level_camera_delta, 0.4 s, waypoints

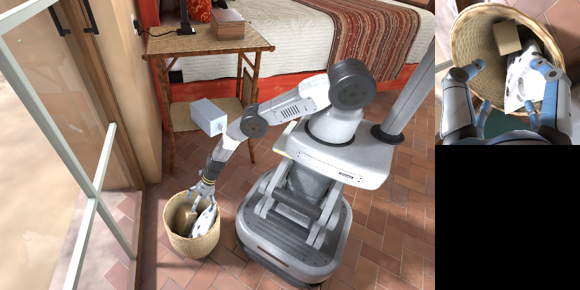R -84 889 570, -33 91 -25, 86 18 -48, 98, tips 0 -56 123, 55 0 123, 0 56 123, -55 0 123. Camera 1171, 0 68 73, 100 0 0

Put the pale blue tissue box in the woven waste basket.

R499483501500501497503t500497500i504500500m500504500r496500500
